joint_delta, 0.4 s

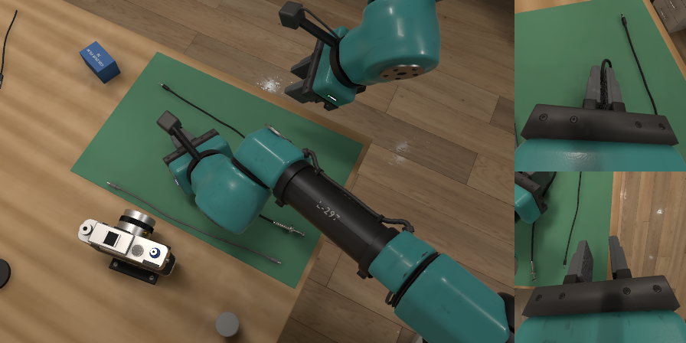R joints 7 42 84 135 -21 20, 767 -279 132, 57 -5 -82, 4 -99 9, 26. L joints -22 92 21 4 18 153, 935 -172 25, 69 -51 -52, -60 -80 -1, 5. Camera 710 102 712, 12 -36 -93, -95 -32 0

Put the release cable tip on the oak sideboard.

L505488534373505554495
